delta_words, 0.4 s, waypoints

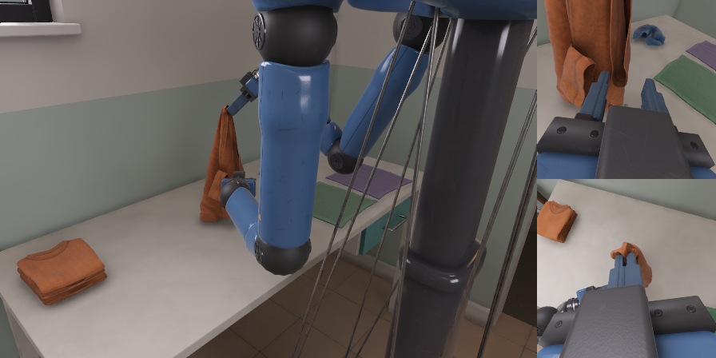R -101 282 1165, -69 71 15, 22 1 98, 3. L -73 497 1109, 2 26 97, 100 0 -2, 47. Base. Camera 1484, 1 40 92, 100 -2 0

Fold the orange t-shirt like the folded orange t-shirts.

R right 0 tipaway 0 close 3 L left 2 down 2 near 2 tipaway 0 B500500500
